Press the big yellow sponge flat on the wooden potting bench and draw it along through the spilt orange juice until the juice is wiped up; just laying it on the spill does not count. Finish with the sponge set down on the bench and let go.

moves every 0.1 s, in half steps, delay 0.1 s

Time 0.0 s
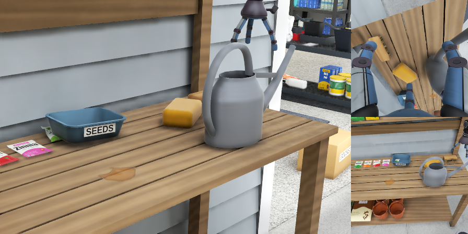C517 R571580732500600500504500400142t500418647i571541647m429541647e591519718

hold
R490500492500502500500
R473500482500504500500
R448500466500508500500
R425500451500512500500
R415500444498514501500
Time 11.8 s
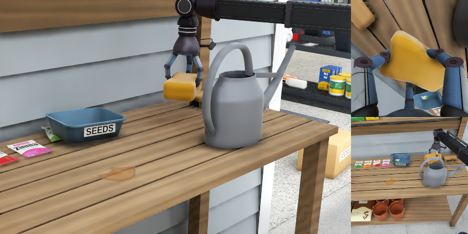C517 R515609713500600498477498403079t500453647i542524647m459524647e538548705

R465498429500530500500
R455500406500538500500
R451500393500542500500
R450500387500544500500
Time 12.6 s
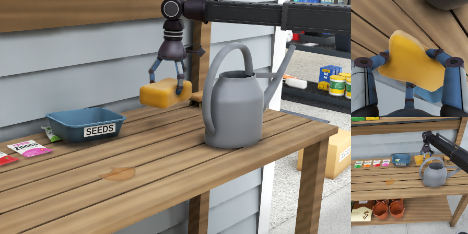C517 R503609686499600499442499418079t500453647i542524647m459524647e527548680

R457500385498546501500
R459500383498546501500
R461500382498546501500
R463500382500546500500
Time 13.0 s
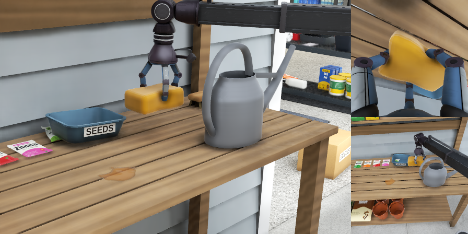C517 R496609667499600499423498436079t500453647i542524647m459524647e521548664

R465500381500546500500
R465500381500546500500
R467500383498546501500
R469500382498548501500
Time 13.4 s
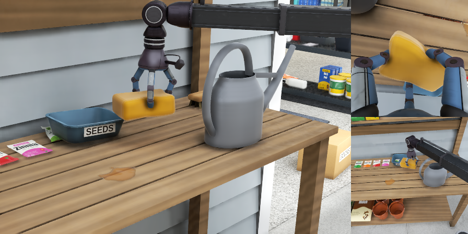C517 R490609647499600499409499458079t500453647i542524647m459523647e515548646

R470500380498546501500
R471500382500546500500
R475500391501542502500
R479500404501538502500m503499500
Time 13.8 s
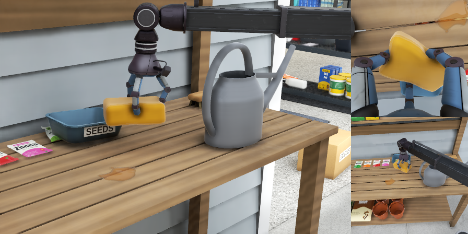C517 R485609628499600499401498483079t500453647i542524647m459523647e510548629

R484500425498530501500
R490500445498522501500
R493500467
Rm503498500
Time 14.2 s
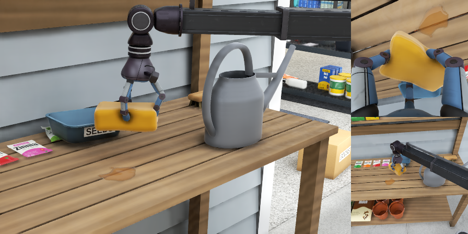C517 R481609614498600500400498502079t500453647i542524647m459524647e508548617

R499500496500502500500
hold
hold
hold
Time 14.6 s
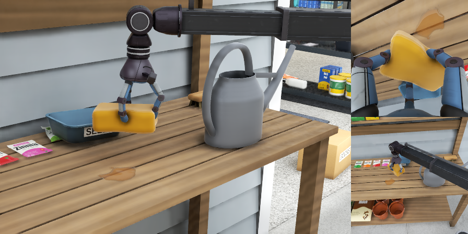C517 R481609612498600499400498504079t500453647i542524647m459524647e507548615

R500504500
R500516500e499516498
R500532500e499534498
R500552500e499546498
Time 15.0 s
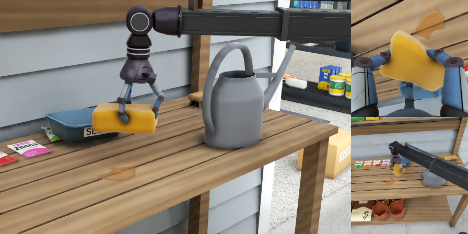C517 R481610612498600499400498504079t500453647i542524647m459524647e507548615

R500568500e499556498
R500574500e499560498
R500574500e499560498
R500572500e499560498
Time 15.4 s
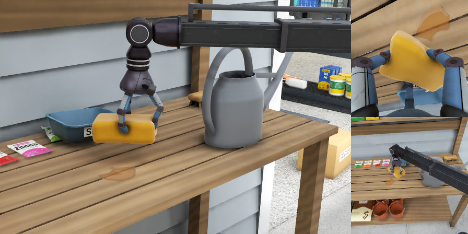C517 R481618612498600500400498504079t500453647i542524647m459524647e507557615

R500572500e500560500
R500572500e500560500
R500568500e500560500
R500556500e500556500
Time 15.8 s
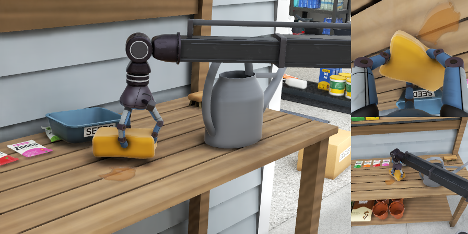C517 R481628612498600500400498504079t500453647i542524647m459524647e507567615

hold
hold
hold
hold
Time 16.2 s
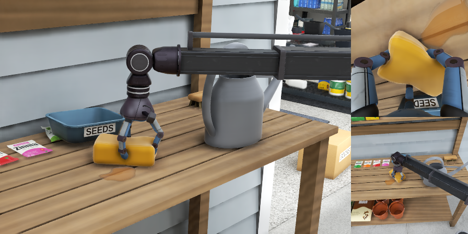C517 R481635612498600499400498504079t500454647i542523647m459524647e507574615

R498502484
R498502468
R495502441
R494502423
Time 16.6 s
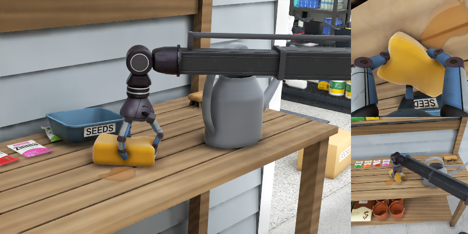C517 R481635611498600500400498504079t500454647i542524647m458524647e507574613

R494502406
R493502403
R494502400
R494502400
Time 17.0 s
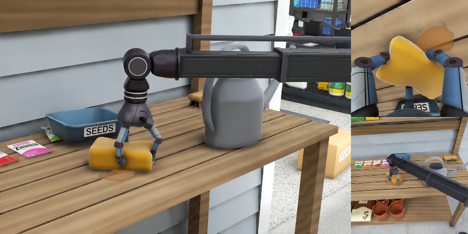C517 R481635599498600500400498505079t500454647i540523647m456524647e506574602

R495502402
R495502402
R495502402
R495502402
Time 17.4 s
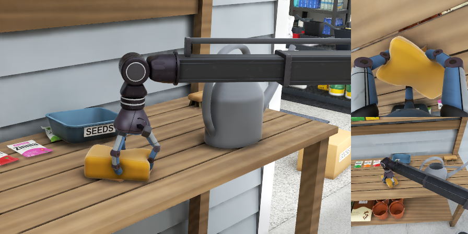C517 R480635584498600500400498504079t500454647i540523647m456524647e505574589

R495502402
R495502404
R495502410
R498502420
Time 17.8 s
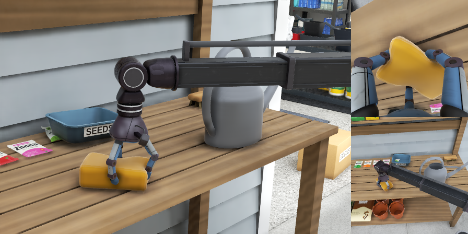C517 R479635569498600500400498505079t500454647i540523647m456524647e504574575

R498502436
R499502451
R498502469
hold
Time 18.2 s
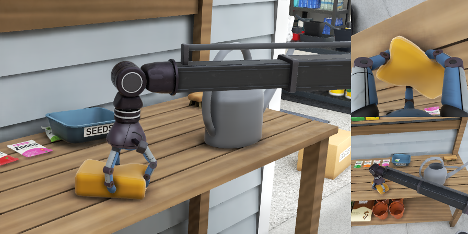C517 R479635558498600500400498505079t500454647i540523647m456524647e504574566

hold
hold
hold
Rt500495501i504502501m499502501
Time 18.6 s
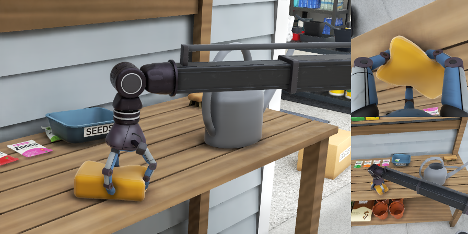C517 R479635557498600500400498505079t500454647i540523647m456524647e504574565

Rt500483501i515508501m489508501
Rt500477500i521512500m482512500
Rt500480499i518511499m483511499
Rt500487498m487509498
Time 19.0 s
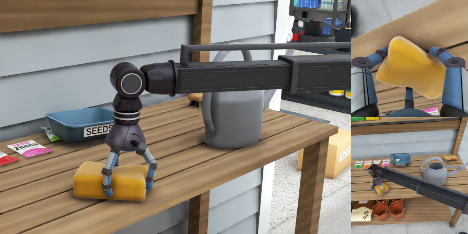C517 R479635556498600500400498504106t500439648i552530648m446530648e504574564

Rt500495499m494504499
R500500500m499500500
Rm502499500
hold
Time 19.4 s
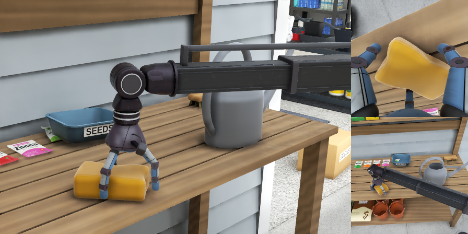C517 R479635556498600500400498504131t500427646i562536647m434538646e504574564

hold
hold
R500496500
R500486500e499486498
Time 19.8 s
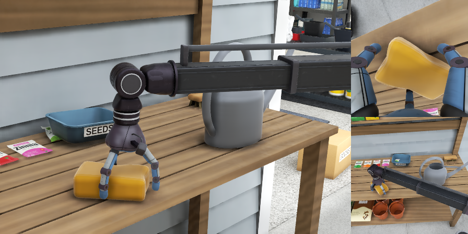C517 R479635556498600499400498504130t500427646i563536647m437537646e504574564

R500470500e499470498
R500452500e499456498
R500436500e499446498
R500426500e501440498
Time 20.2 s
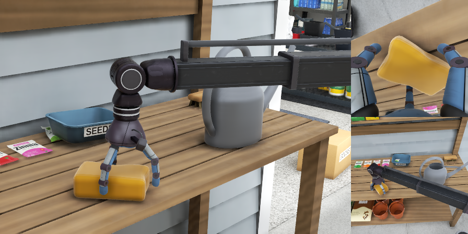C517 R479632556498600500400498504130t500427646i563536647m437537646e504570564

R500424500e501440498
R500428500e499440498
R500426500e499440498
R500428500e499440498
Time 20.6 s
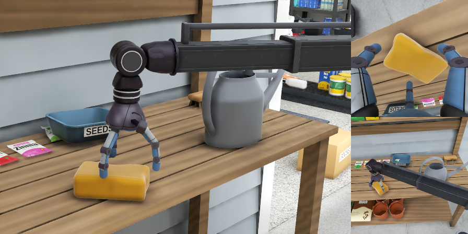C517 R479622556498600500400498504130t500427646i563536647m437537646e504560564

R500426500e499440498
R500428500e499440498
R500436500e499440498
R500448500e499450498
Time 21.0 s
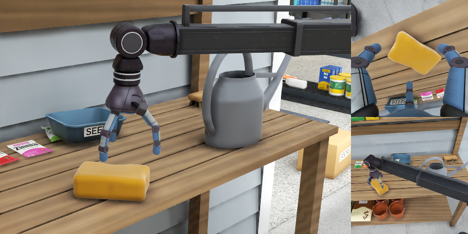C517 R479612556498600500400498504130t500427646i563536647m437537646e504550564

hold
hold
hold
hold
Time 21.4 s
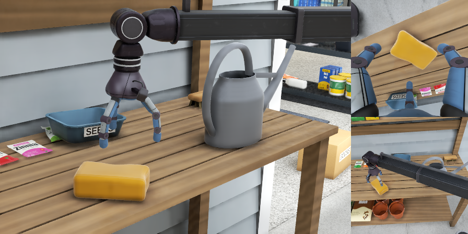C517 R479605556498600500400498504130t500427646i563536647m437537646e504544564

hold
hold
hold
hold
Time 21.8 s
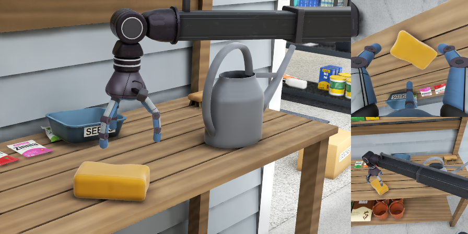C517 R479605556498600500400498504130t500427646i563536647m437537646e504544564

hold
hold
hold
hold
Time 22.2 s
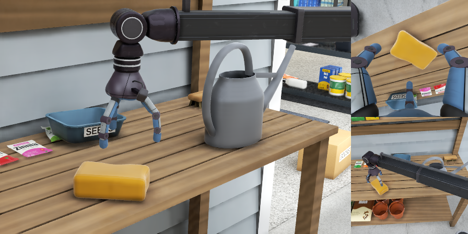C517 R479605556498600500400498504130t500427646i563536647m437537646e504544564

hold
hold
hold
hold
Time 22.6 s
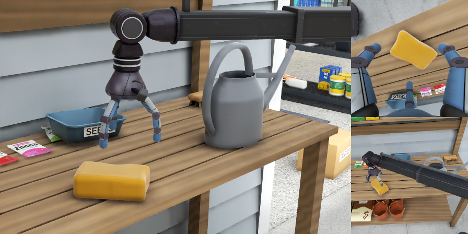C517 R479605556498600500400498504130t500427646i563536647m437537646e504544564

hold
hold
hold
hold
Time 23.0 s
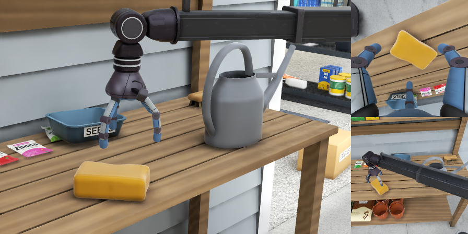C517 R479605556498600500400498504130t500427646i563536647m437537646e504544564

done
